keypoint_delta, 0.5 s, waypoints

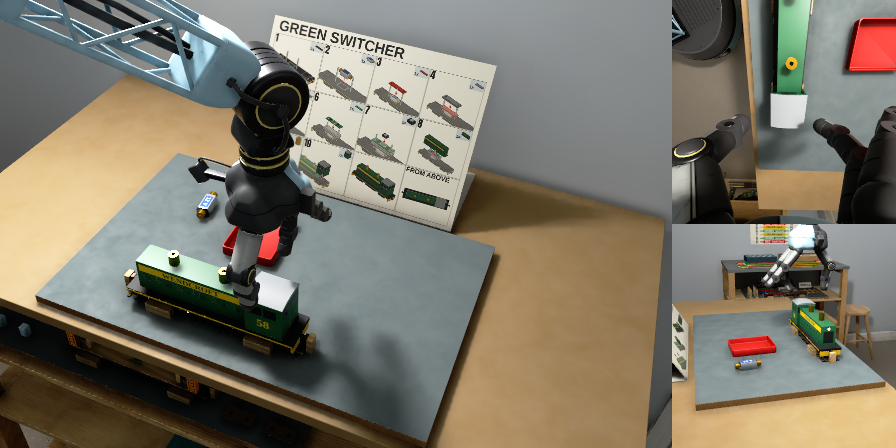R -60 689 687, 1 100 0, 38 0 92, 84, tips 0 -57 176, 30 123 159, 0 50 178, -30 123 159. Camera 857, 3 66 75, 100 -5 0

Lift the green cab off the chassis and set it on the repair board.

R502546506506500514494500486t500508500i500502498m500491500r500502498
